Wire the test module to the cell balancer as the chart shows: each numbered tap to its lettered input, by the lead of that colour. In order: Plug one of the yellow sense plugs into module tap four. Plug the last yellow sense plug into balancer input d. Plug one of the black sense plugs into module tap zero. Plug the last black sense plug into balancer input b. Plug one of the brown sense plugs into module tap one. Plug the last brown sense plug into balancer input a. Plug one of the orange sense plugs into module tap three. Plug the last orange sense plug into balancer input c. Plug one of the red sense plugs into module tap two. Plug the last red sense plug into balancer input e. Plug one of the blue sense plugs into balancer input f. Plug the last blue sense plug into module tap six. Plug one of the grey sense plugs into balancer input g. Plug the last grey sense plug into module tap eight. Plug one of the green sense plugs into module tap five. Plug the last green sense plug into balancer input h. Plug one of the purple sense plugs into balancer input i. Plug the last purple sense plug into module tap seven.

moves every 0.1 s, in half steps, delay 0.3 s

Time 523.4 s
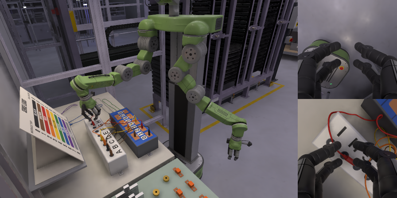C529 R400654476503598520599500487020t519482647i518518647m482518647r482482646e450601522 L621728453501600499465500406024t518520646i518480647m482480647r482520647e564630491

R501494484526438509500
R506496484526438513500
R506496481527442518500
R511498480530448523500
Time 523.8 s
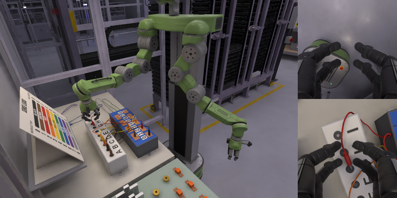C529 R400653473486593535593500537020t519482647i518518647m482518647r482482646e453601514 L621728453501600500465500406024t518520646i518480647m482480647r482520647e564630491

R512496479531452527500
R515498480533458533500
R517500479533466538500
R518500480529472538500
